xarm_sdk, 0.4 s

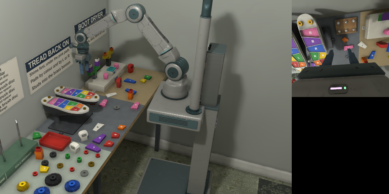R 629 10 257, 0 0 -100, -12 -99 0, 45. Base. Camera -200 1641 1174, 22 -82 -52, -96 -27 3
arm.set_servo_cartesian([628.9, 10.0, 256.9, -179.9, 0.0, -6.6])
arm.set_gripper_position(348)
base.move(0.0, 0.0, 0.0)

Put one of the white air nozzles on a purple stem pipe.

arm.set_servo_cartesian([596.4, 112.2, 255.1, -179.6, 0.2, -7.5])
base.move(-0.1, 0.0, 0.0)
